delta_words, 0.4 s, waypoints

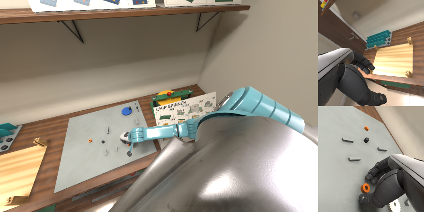R -197 675 286, 0 100 0, -86 0 52, 34, tips 15 22 125, 24 71 126, 6 72 125. L -558 240 -122, 0 100 0, 89 0 -45, 60, tips 15 -9 125, 23 -84 126, 7 -85 126. Base. Head -49 48. Camera 704, 0 74 67, 100 0 0

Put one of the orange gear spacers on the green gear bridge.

R down 5 tipaway 0 close 5t500505500i500496500m500497500 L right 0 open 1t500500500i500500500m500500500
